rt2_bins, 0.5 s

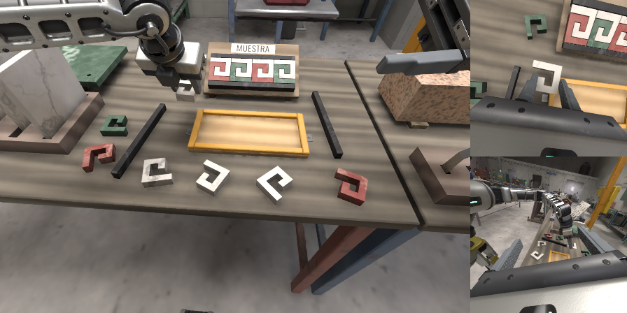R 416 -137 282, -11 99 -7, 91 13 40, 110. L 556 147 92, 47 -4 -88, -8 -100 0, 42. Base. Camera 117 6 380, 64 5 -76, 7 -100 0

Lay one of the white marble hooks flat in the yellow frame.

0 128 128 128 128 128 128 0 90 81 108 129 127 142 182 128 128 128
